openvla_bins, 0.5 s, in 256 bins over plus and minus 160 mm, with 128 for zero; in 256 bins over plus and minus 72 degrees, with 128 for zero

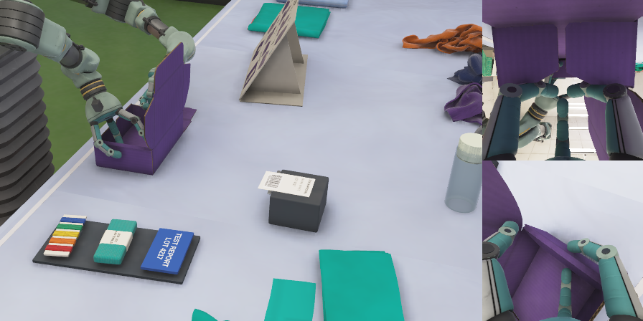R -287 -24 1594, 44 90 3, -81 38 44, 77, tips 0 -78 145, 16 8 144, -34 28 143. L -239 -142 1737, -29 77 -56, 88 45 17, 15, tips 0 16 133, 14 -7 133, -13 -7 132. Base. Camera 1656, 3 -86 -51

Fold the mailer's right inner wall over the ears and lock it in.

127 131 130 125 133 120 86 128 141 129 127 128 129 133 112 127 128 128 128 128 128 128 34 128 127 128 127 128 128 128 128 128 128 128 128
